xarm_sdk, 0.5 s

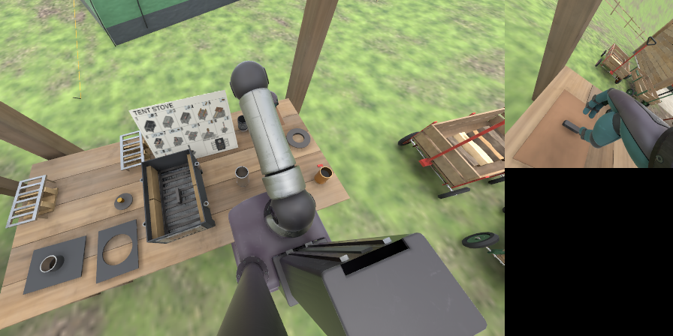R 660 -184 89, 0 0 -100, -5 -100 0, 25, tips 15 27 124, 24 67 125, 6 67 125, -10 40 66, -22 39 60. Base. Camera 2 134 801, 41 -14 -90, -32 -95 0
arm.set_servo_cartesian([660.4, -184.2, 88.7, -179.9, -0.1, -2.7])
arm.set_gripper_position(221)
arm.move_thumb(14.8, 26.9, 124.2)
arm.move_index(23.6, 66.9, 125.4)
arm.move_middle(6.1, 66.9, 125.4)
arm.move_ring(-9.8, 40.2, 65.8)
arm.move_little(-21.7, 38.8, 59.8)
base.move(0.0, 0.0, 0.0)

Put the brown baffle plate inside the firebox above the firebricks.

arm.set_servo_cartesian([662.2, -183.6, 30.3, -180.0, 0.0, -3.2])
arm.set_gripper_position(218)
arm.move_thumb(14.9, 26.4, 124.2)
arm.move_index(23.6, 66.7, 124.7)
arm.move_middle(6.0, 66.5, 124.7)
arm.move_ring(-9.8, 40.2, 65.4)
arm.move_little(-21.6, 38.8, 59.9)
